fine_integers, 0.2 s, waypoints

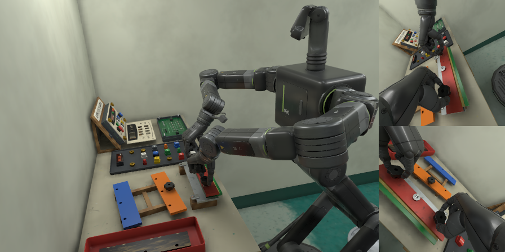R 433 -120 88, 0 0 -100, 98 21 0, 14, tips 11 27 124, 17 68 125, 7 45 63, -10 43 56, -22 42 51. L 439 60 87, 0 0 -100, -21 98 0, 15, tips 17 -26 124, 15 -68 125, 7 -45 62, -10 -44 56, -22 -42 50. Base. Camera 653 870 637, -19 -91 -38, -97 23 -7
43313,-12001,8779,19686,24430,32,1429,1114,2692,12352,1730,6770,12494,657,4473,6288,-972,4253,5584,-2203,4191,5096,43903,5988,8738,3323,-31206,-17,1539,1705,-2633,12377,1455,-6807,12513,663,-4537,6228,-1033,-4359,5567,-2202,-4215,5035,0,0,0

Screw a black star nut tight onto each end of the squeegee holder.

43334,-12037,8774,19935,24245,1,50,2888,6793,10257,2225,2818,10522,659,4478,6283,-987,4200,5634,-2173,4192,5096,43849,6055,8830,-1467,-31347,31,39,1831,-5963,10984,2158,-3219,10867,665,-4536,6241,-1057,-4332,5495,-2208,-4210,4982,6,10,-1
